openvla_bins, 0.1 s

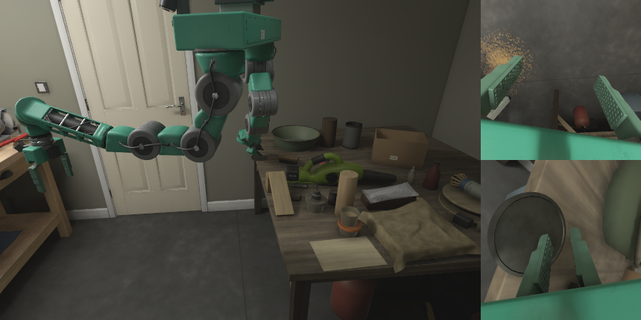R 141 -51 1851, 48 36 80, 40 -90 17, 26. L -642 71 966, 3 91 42, 27 -41 87, 104. Base. Camera 771, -3 -91 -42

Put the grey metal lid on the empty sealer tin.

121 129 123 138 131 120 63 128 128 128 128 128 128 255 128 128 128
